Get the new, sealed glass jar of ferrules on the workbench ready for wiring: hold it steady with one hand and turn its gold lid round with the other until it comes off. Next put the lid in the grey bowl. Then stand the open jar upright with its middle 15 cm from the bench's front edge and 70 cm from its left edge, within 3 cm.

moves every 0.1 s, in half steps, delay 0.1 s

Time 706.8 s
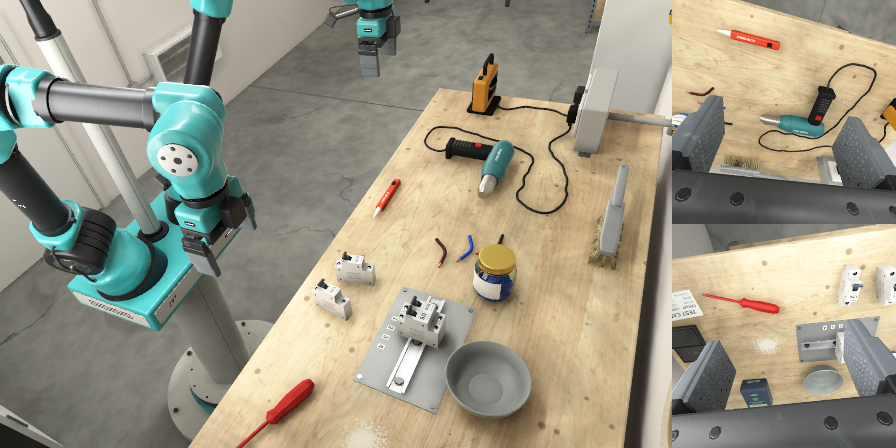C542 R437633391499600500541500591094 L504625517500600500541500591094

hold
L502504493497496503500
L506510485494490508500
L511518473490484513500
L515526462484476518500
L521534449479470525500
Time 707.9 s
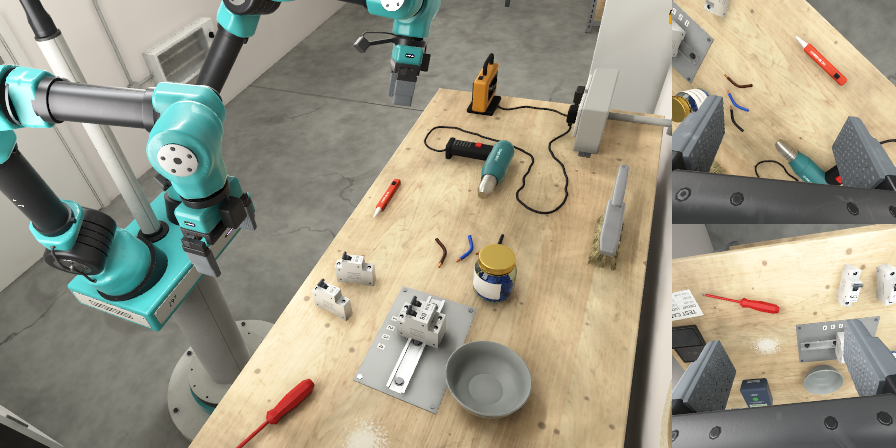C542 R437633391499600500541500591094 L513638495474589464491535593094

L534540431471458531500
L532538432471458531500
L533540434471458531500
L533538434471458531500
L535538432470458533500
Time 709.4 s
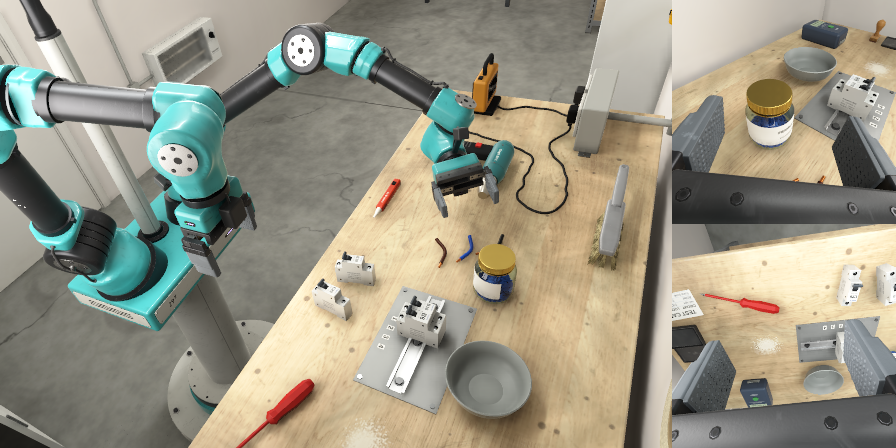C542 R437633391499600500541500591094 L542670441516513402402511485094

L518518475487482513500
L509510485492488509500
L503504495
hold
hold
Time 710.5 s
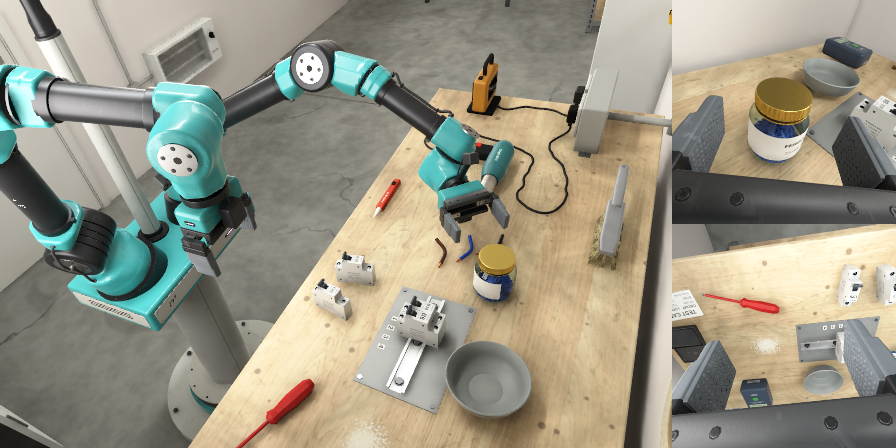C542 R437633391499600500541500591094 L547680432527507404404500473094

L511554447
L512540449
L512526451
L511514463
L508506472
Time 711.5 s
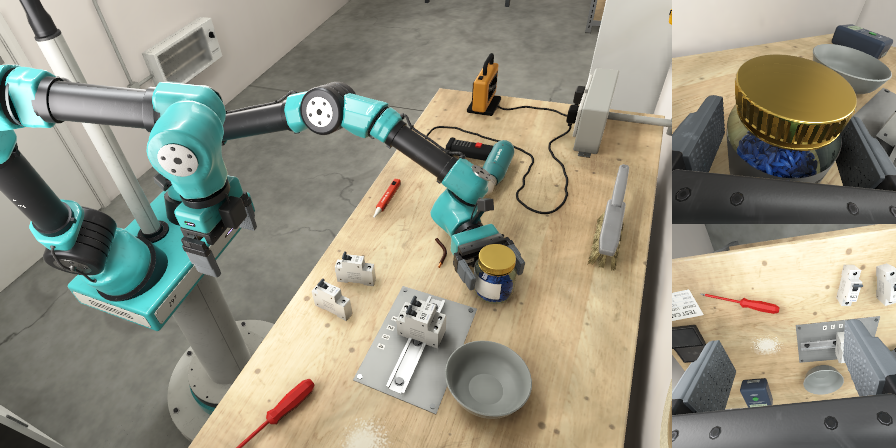C542 R437633391499600500541500591094 L551694415527507404404500473094

L500500500500500500460
L500500500500500500460
L500502500500500500460
L500502500500500500490
L500498500500500500490
L500484500500500500490
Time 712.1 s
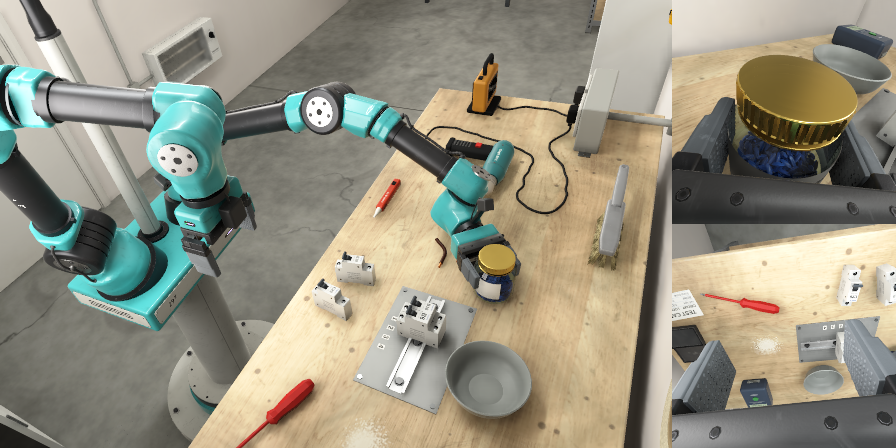C542 R437633391499600500541500591094 L551694415527507404404500473077

L500468500
L500458500
L500458500
L500474500
hold
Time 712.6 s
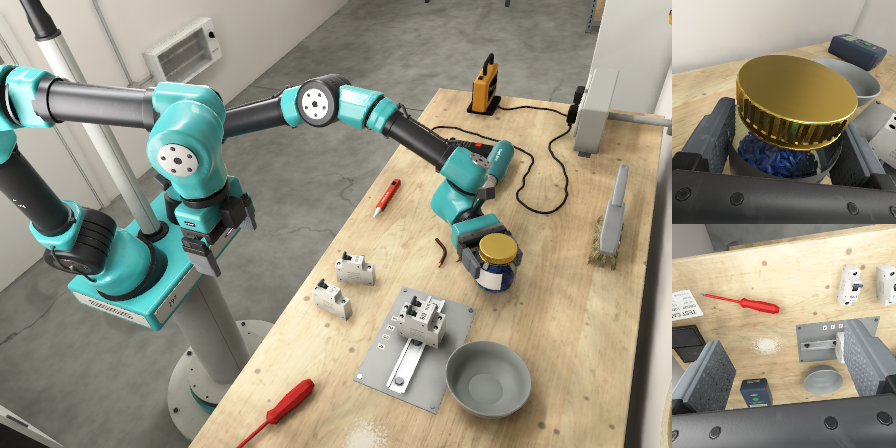C542 R437633391499600500541500591094 L551685415527507404404500473077

L500498500
hold
R501500502500502500491 L498498501
R512504511500506500500 L490498510500506500500
R526508525500514500500 L480498519500512500500
R543512540500522500500 L469500531500518500500
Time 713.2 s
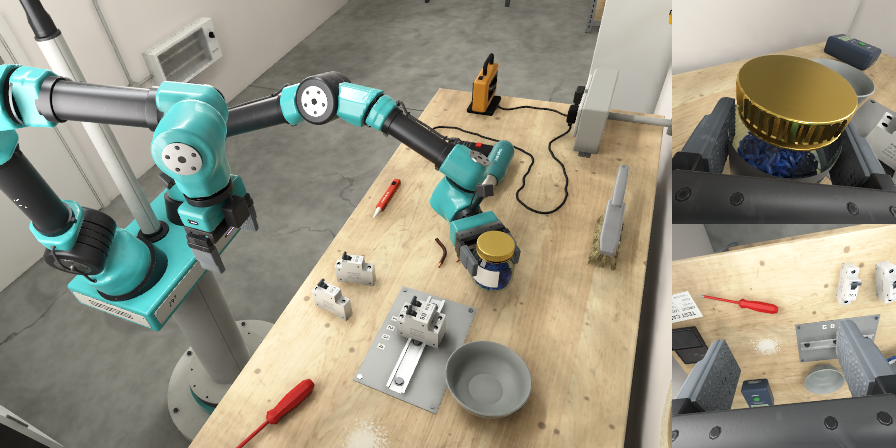C542 R439633392499600500544500590085 L549685416524507403403500476077

R556514552500530500500 L456502541500524500500
R570518566500538500500 L444500554500530500500
R582522578500546500500 L432500562502536499500
R589524582499548498500 L431500567502540499500
R589524582500548497500 L428500567500540500500
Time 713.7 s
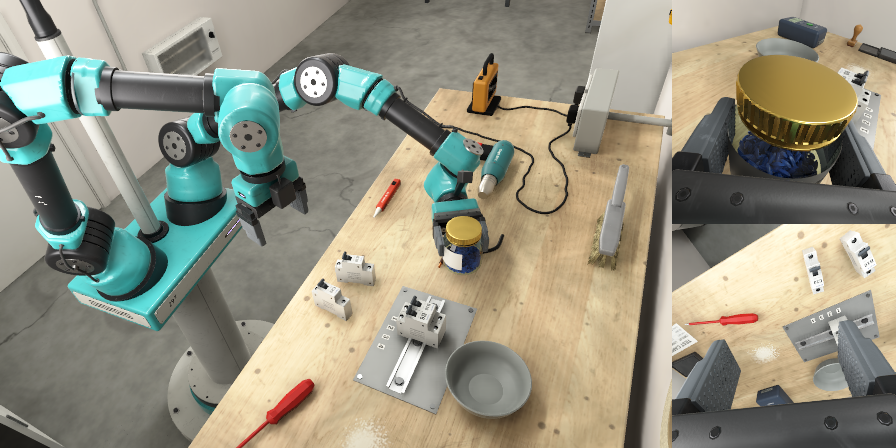C542 R457638410499600500572501569085 L534685430498508400400500502077

R586524582502548499500 L428500567500540500500
R586524582500548500500 L429498568500540500500
R586524582500548500500 L429500568500540500500
R586526582500548497500 L431500567500538500500
R585532581500548497500 L440500560498534501500
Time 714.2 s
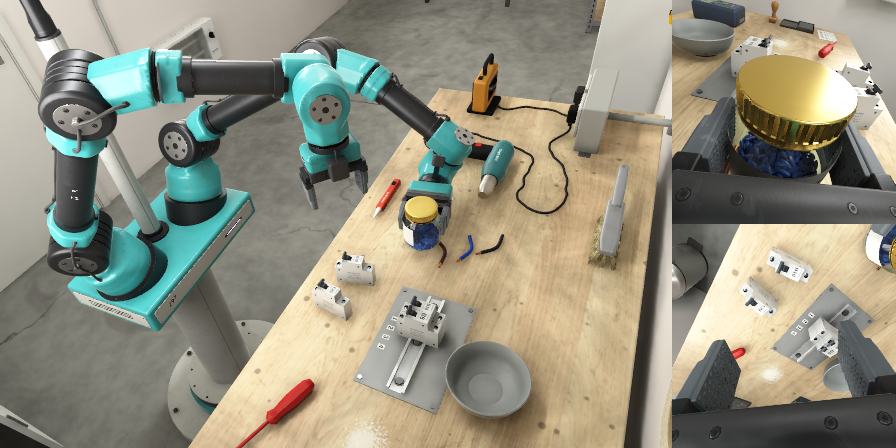C542 R481645433499600500595501530085 L515685449463508407407500537077

R583538582502548499500 L448498550498530501500
R576550580502544499500 L461500537500522500500
R566558577499538498500 L473500527500516500500
R551560562499522498500 L487500513
R536560550
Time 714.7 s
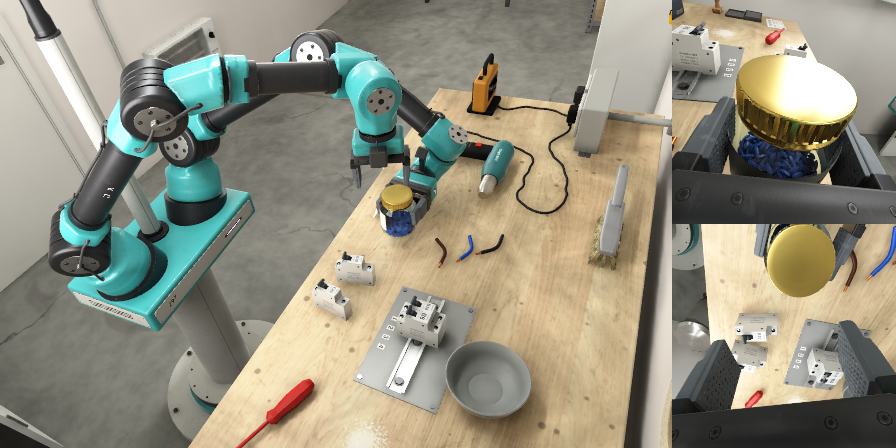C542 R501658455500600499600500490085 L504685459444507417417500556077

R521550532502500499500
R513538523
R506520511
hold
hold
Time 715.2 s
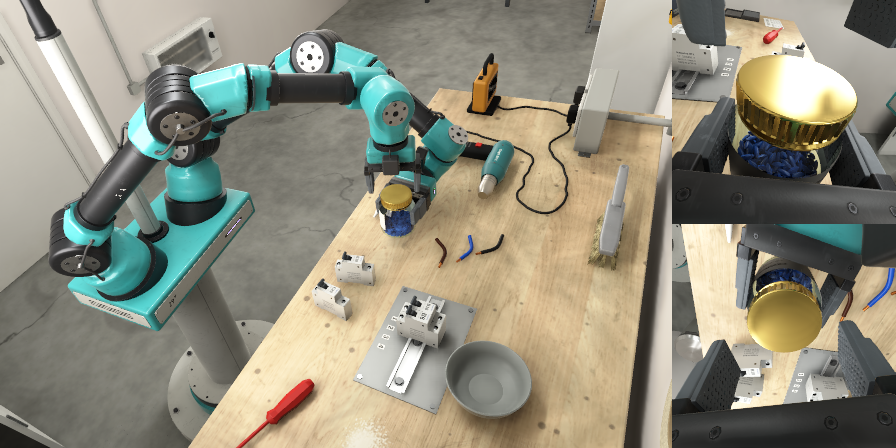C542 R505668462500600500599500489085 L504685460444507417417500556077

R500500500
R501502502
R502512506
R503524510
R504534507
R501534502
R499526498
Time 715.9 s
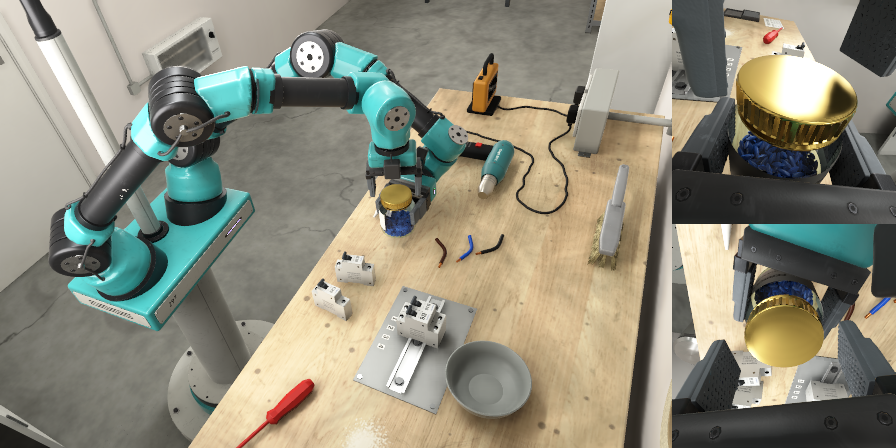C542 R506673463500600500599500489085 L504685460444507417417500556077

R500514500
R500508500
hold
R500500500
R500500500500500500460
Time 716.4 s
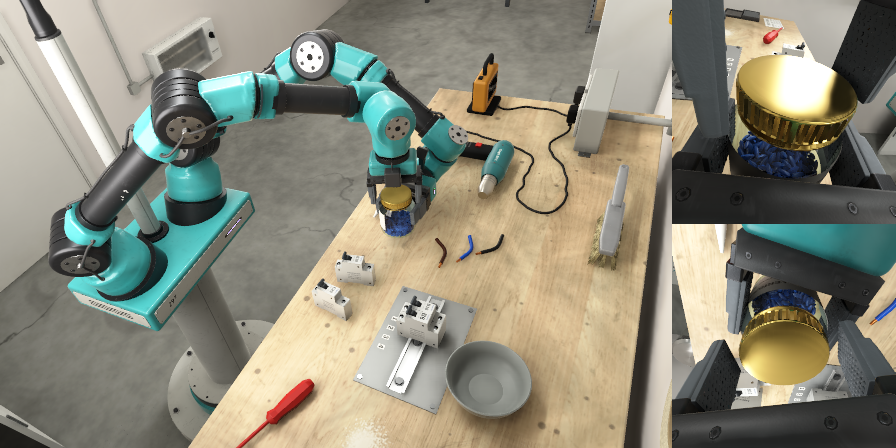C542 R506677463500600500599500489085 L504685460444507417417500556077

R500500500500500500460
R500500500500500500460
R500500500500500500460
R500500500500500500490
R500500500500500500490
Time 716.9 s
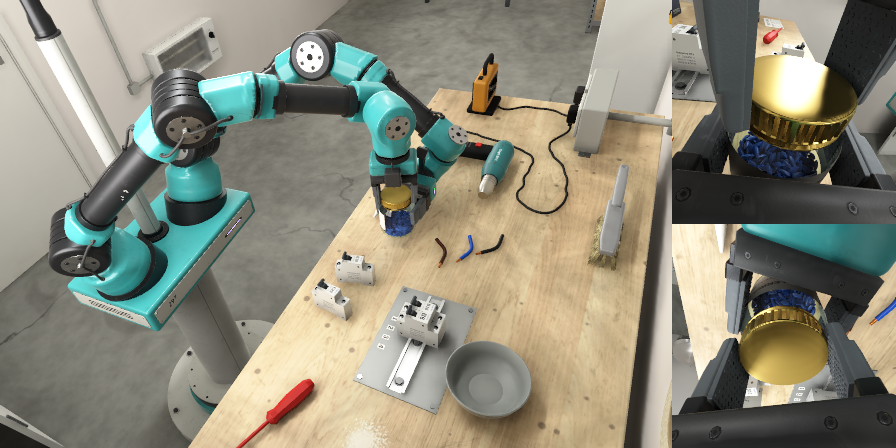C542 R506677463500600500599500489066 L504685460444507417417500556077

R500500500500498500490
R500500500500486500500
R500500500500470500500
R498500501500446500500
R498498501498420501500
R498500501498398501500
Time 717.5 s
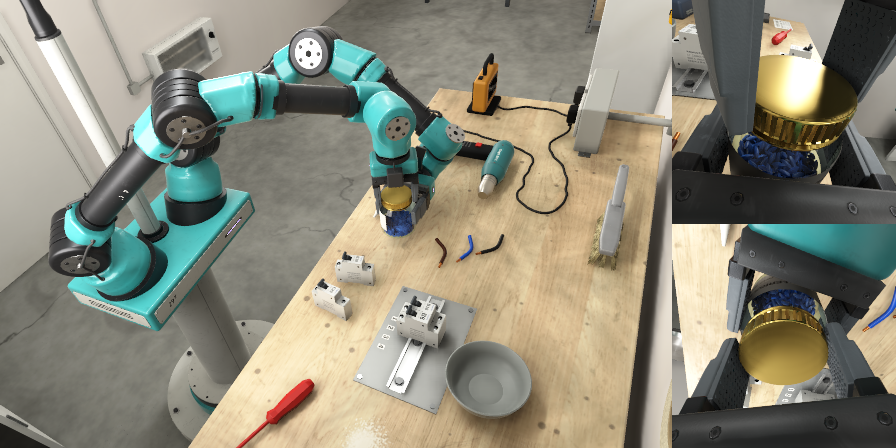C542 R506677463501600500600499505066 L504685459449507414414500551077

R498500501498386501500
R497500500498390501500
R499500498498394501500
R500498500498396501500
R500498500498396501500
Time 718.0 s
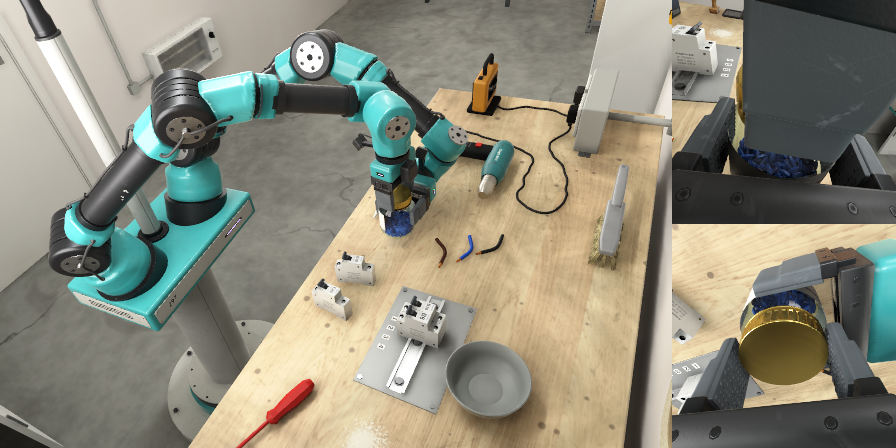C542 R506677463500600500553500585066 L504685459444507417417500556077

R498500501498398501500
R499500498497394500500
R499500498497394500500
R499498498498396501500
R499498498498396501500
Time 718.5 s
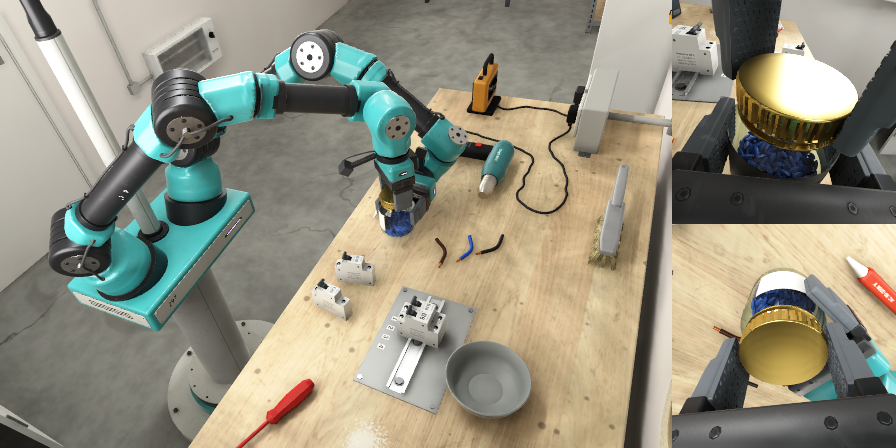C542 R506677463500600500458500591066 L504685459444507417417500556077

R499498498499396498500
R499500498499396498500
R500498500497396500500
R502498499497396500500
R502498499499396498500
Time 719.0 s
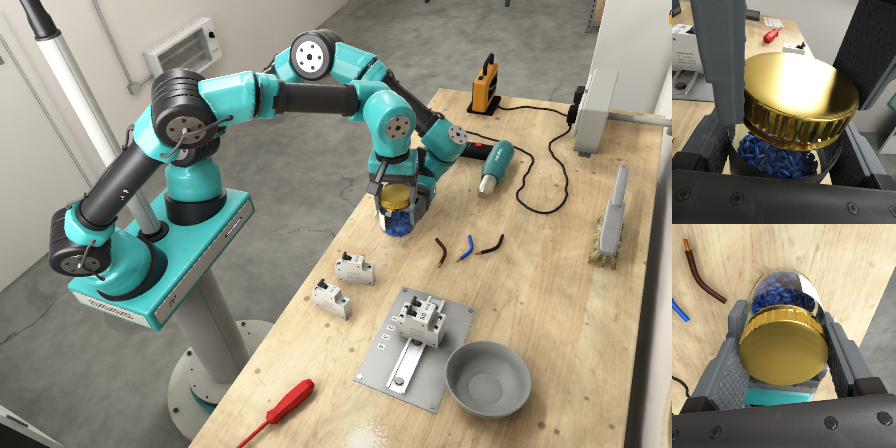C542 R506676463500600500401500514066 L504685459444507417417500556077

R500498497499396498500
R499496498499398498500
R502496499499396498500
R502496499499396498500
R502496499499394498500
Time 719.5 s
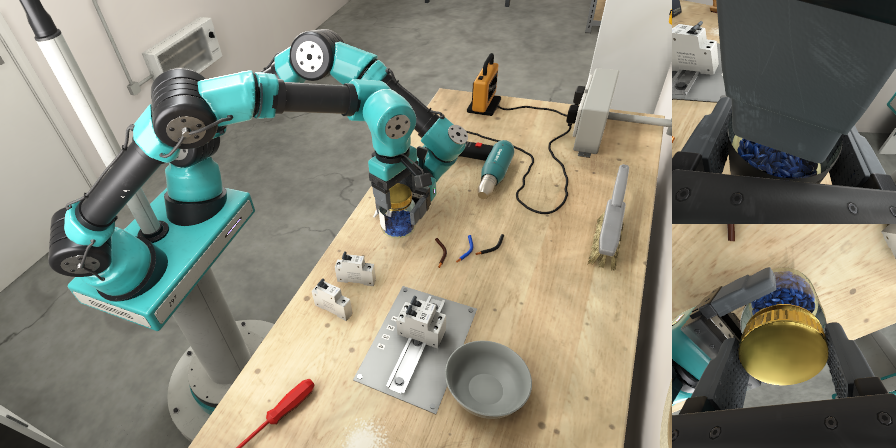C542 R506676463500600500433500426066 L504685459444507417417500556077

R500494500499398498500
R500494500500416500500
R500494500500440500500
R500496500500468500500
L500498500
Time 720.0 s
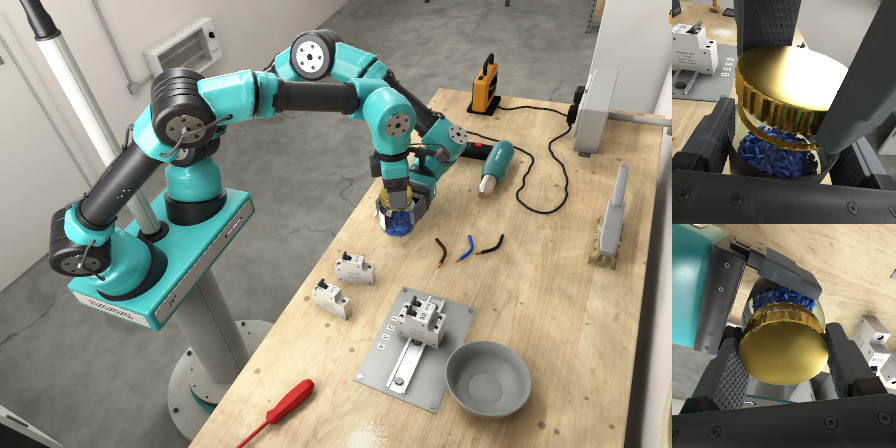C542 R506675463500600500509500400066 L504685460444507417417500556077

hold
hold
R502486499
R502468493
R505456478499502498500
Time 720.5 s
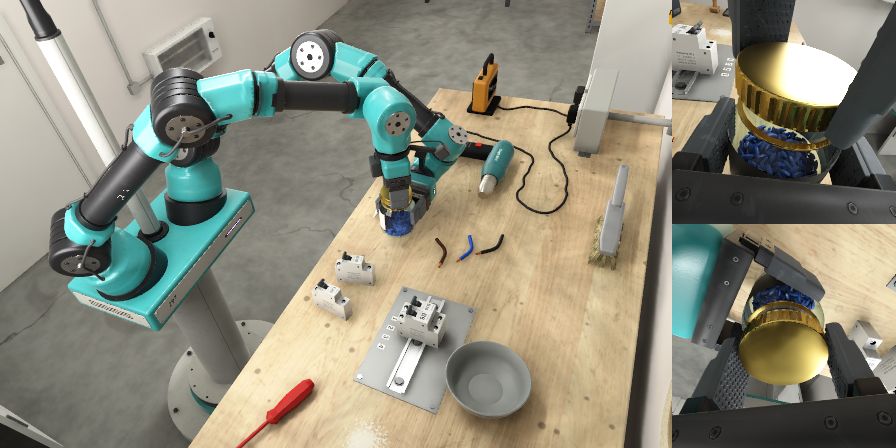C542 R506674463500600500514500401066 L504685460444507417417500556077

R510458456499504496500
R519478425496510493500
R527502400495516488500
R530516392496518485500
R531518389494518484500
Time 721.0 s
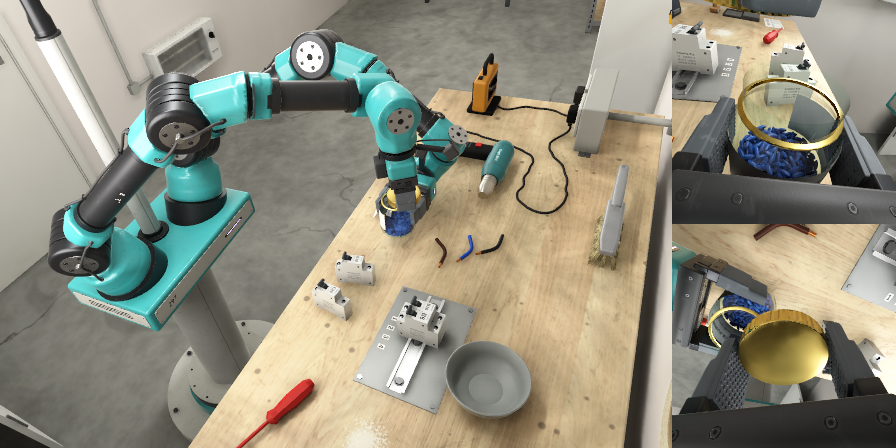C542 R510667447505600498506497400066 L504685460444507417417500556077

R530518392494518484500
R529518391494518484500
R530518392496516485500
R530520392497516484500
R529520391497518484500
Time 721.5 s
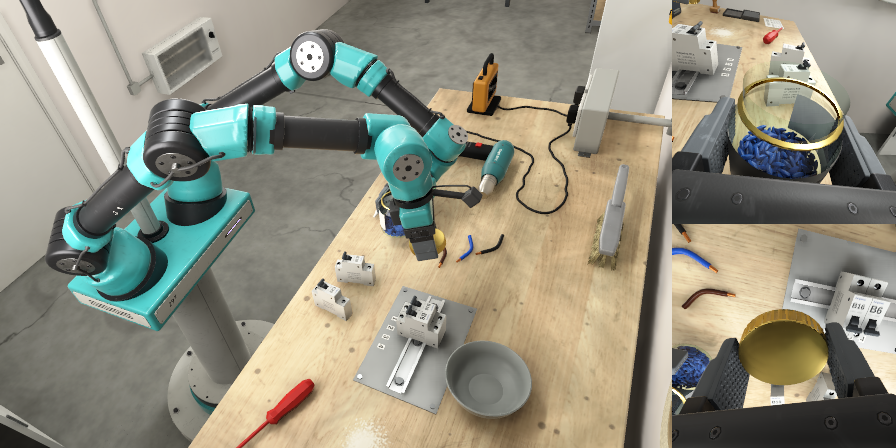C542 R519672418519598492489494401066 L504685460444507417417500556077

R529516391496518483500
R532520391498518481500
R529518393499516483500
R529526393499516483500
R528532399499516483500
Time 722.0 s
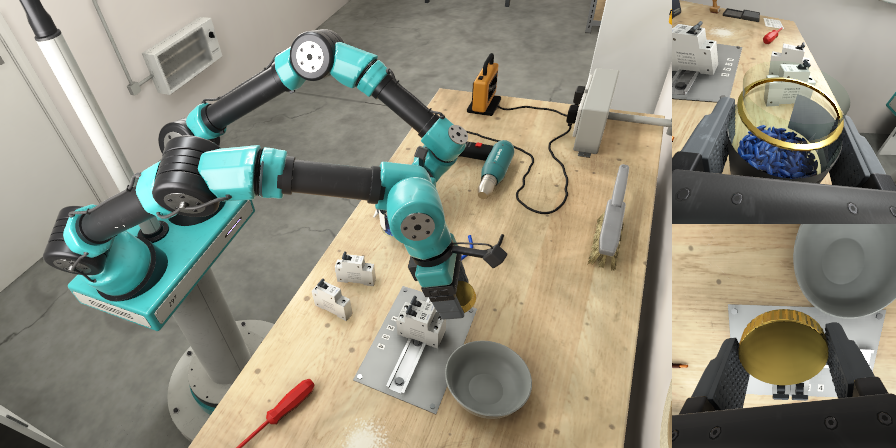C542 R527677388532594486472495404066 L504685460444507417417500556077

R524534416500514484500
R520532429500512487500
R515526449499508493500
R510520465
R505512481
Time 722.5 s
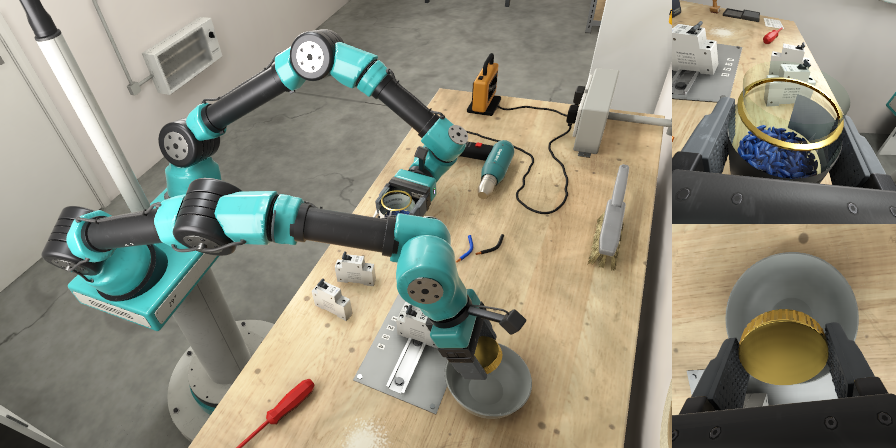C542 R533686366541589482460500408066 L504685460444507417417500556077

hold
hold
hold
R504510502502500499500
R508522501
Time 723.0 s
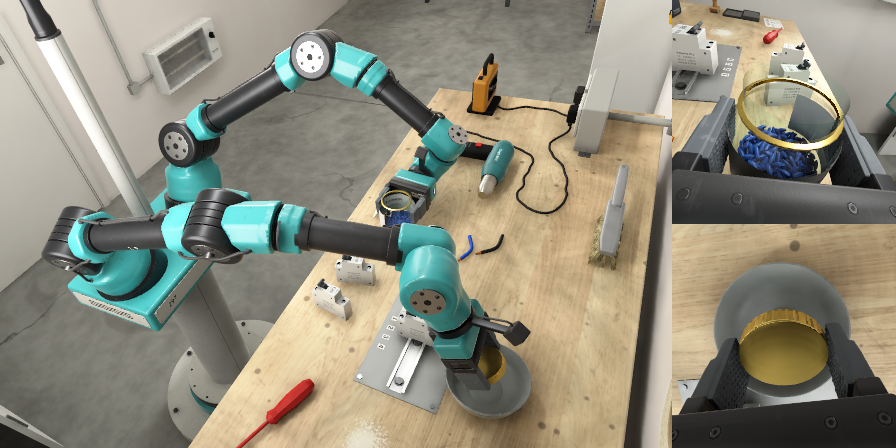C542 R534687364541589482460500408066 L504685460444507417417500556077

R511536501
R513544500
R510542500
R506536498
R502526499
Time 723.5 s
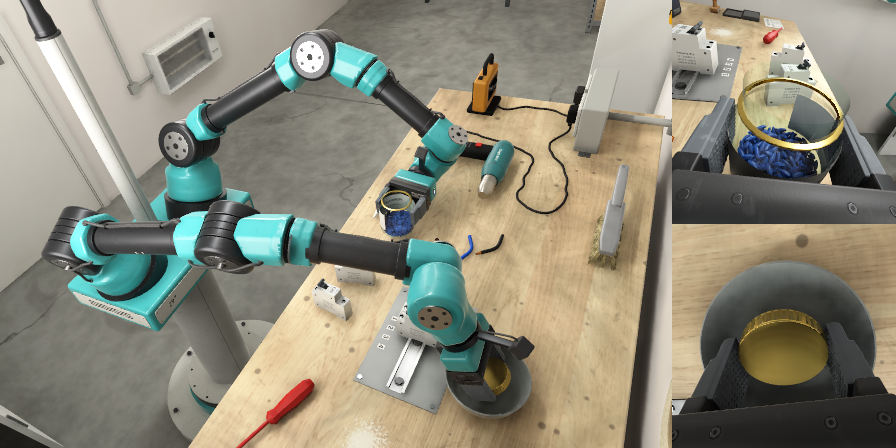C542 R537697364542589482460500408066 L504685460444507417417500556077

R502522499500498500510
R500508500500498500507
hold
R501498502
hold
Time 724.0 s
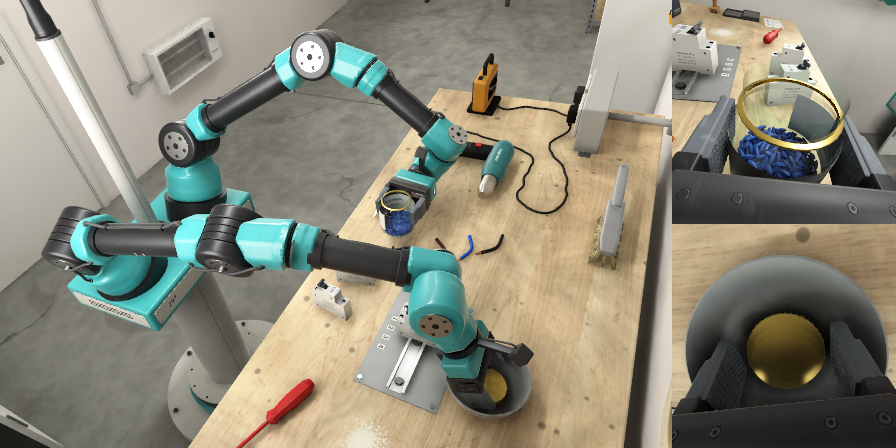C542 R537701364542589483461500408073 L504685460444507417417500556077

hold
hold
R497488500
R494474502 L500500500
R490458503 L498508501500504500500
R485450507 L498518501500508500500
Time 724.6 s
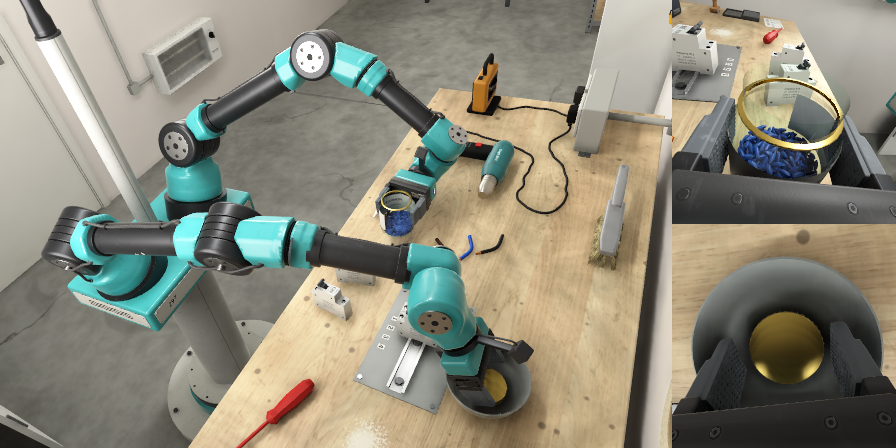C542 R537698364542589483461500408073 L504685460444507417417500556077

R476436509 L500526500500510500500
R467428514500502500521 L500528500500510500500
R458426519 L499526498
R455432521500500500500 L499522498500504500500
R461446516 L500516500
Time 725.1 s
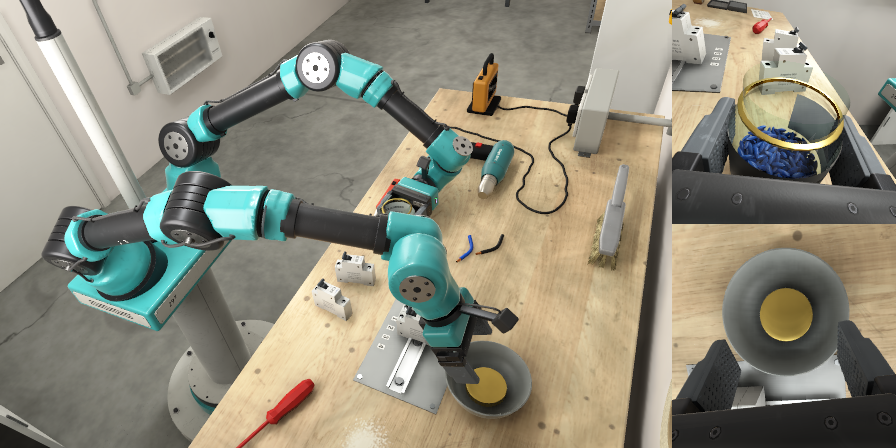C542 R529681367542589482460500408089 L504692460438507422422500562077

R473464512 L500512500
R485482507
hold
R500500500 L500508500
hold
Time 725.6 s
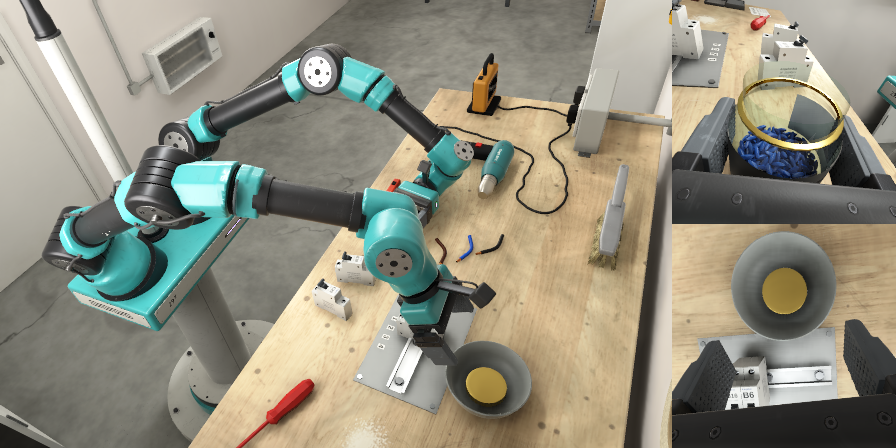C542 R523672370542589482460500408094 L504694460437507423422500563077

L500500500500500500500
hold
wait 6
L500500500500500500517
hold
hold
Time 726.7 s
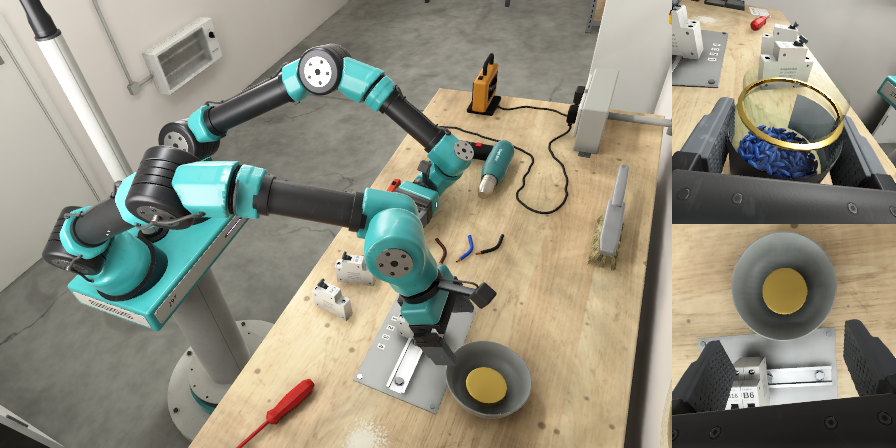C542 R523672370542589482460500408094 L504694460437507423422500563082

hold
hold
L505500506
L511500514
L520492525
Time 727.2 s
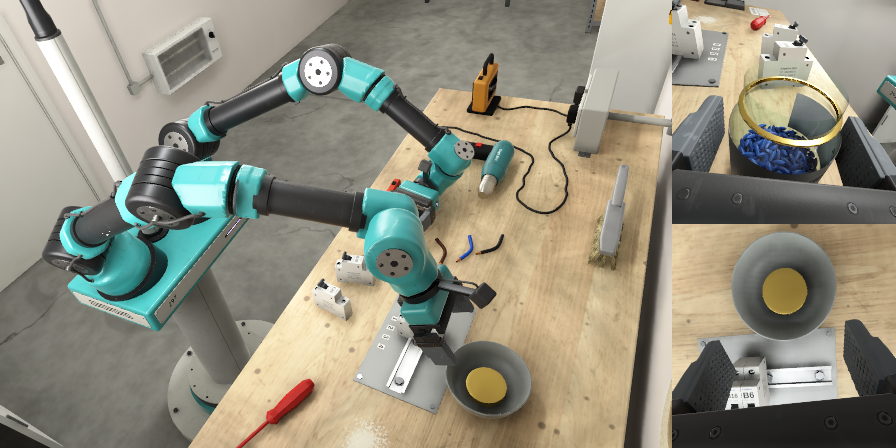C542 R523672370542589482460500408094 L505694461437507423422500563094

L527482532
L532466541
L537452545
L537438545
L531432537
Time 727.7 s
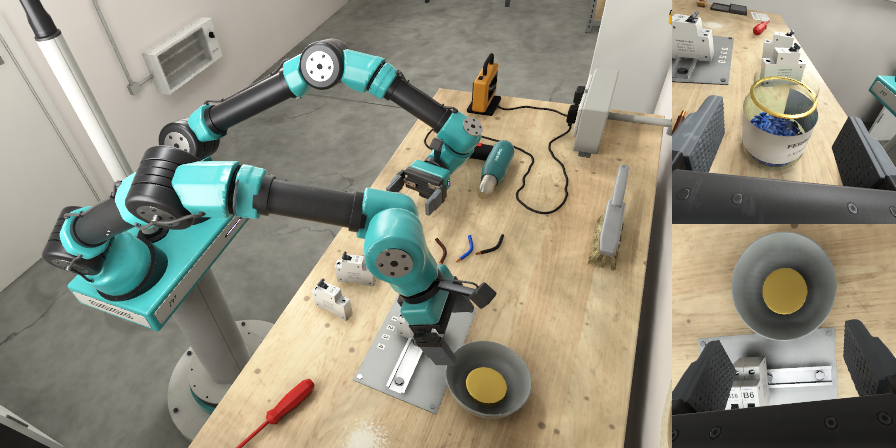C542 R523672370542589482460500408094 L513685471437507423422499563094

L524438529
L518450522
L510472512
L504490505
hold
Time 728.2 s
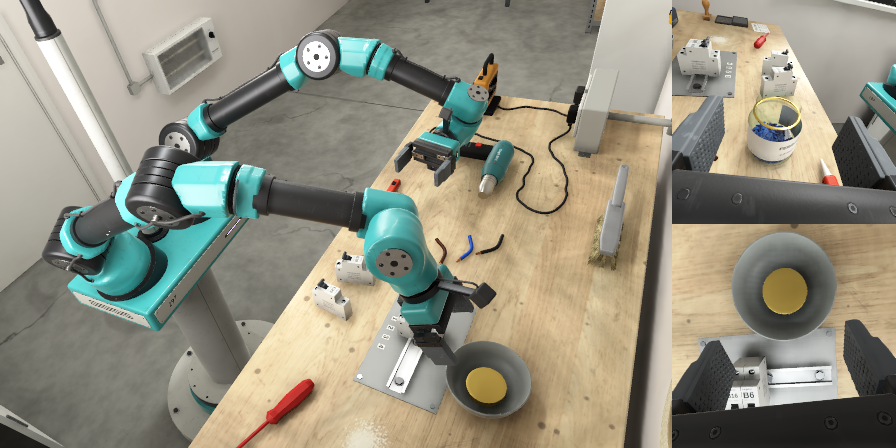C542 R523672370542589482460500408094 L518672477437507423422500563094

hold
hold
hold
hold
hold
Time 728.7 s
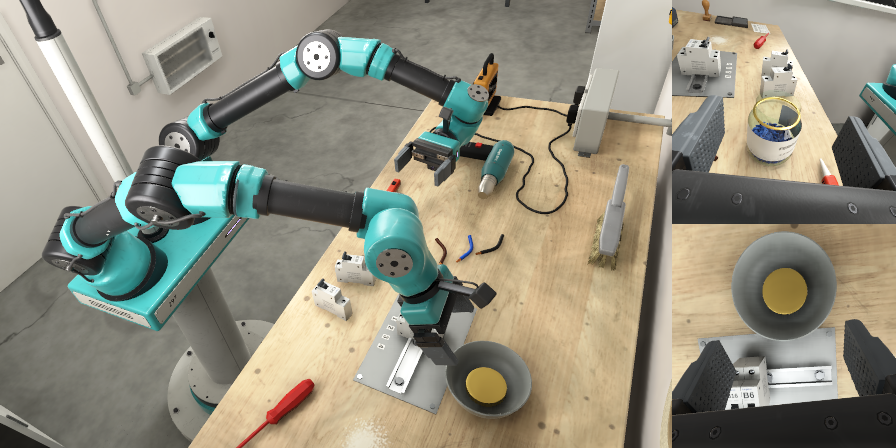C542 R523672370542589482460500408094 L518672477437507423422500563094

hold
hold
hold
hold
hold
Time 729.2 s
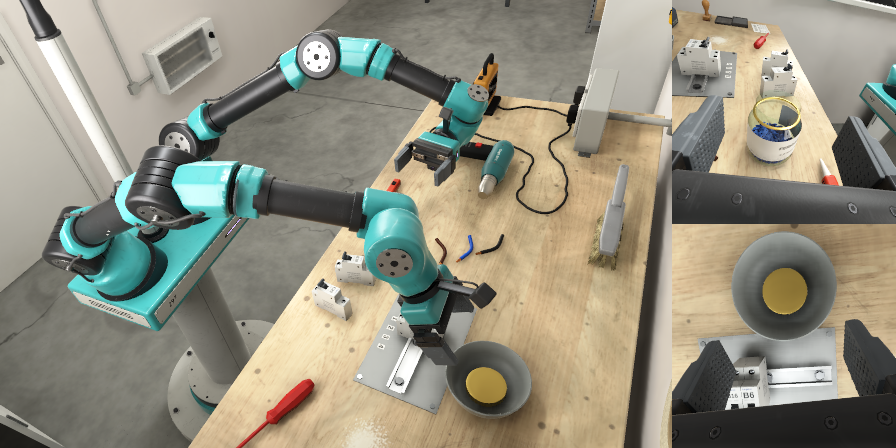C542 R523672370542589482460500408094 L518672477437507423422500563094

done
